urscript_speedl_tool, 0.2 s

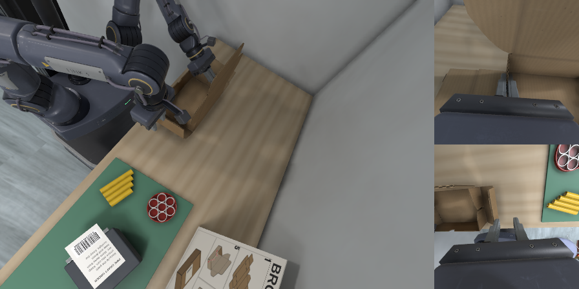R -44 529 303, 5 99 10, -48 11 -87, 29. L 147 630 572, 69 61 -38, -48 0 -87, 2. Base. Camera 1461, 22 88 42, 97 -24 0

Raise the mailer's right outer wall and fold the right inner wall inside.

speedl(in_tool([0.031, 0.180, 0.028, 0.41, 0.02, -0.01]), a=5) # right
rq_move(195) # right
speedl(in_tool([0.000, 0.000, 0.000, 0.00, 0.00, 0.00]), a=5) # left
rq_move(255) # left
set_base([0.000, 0.000, 0.00])
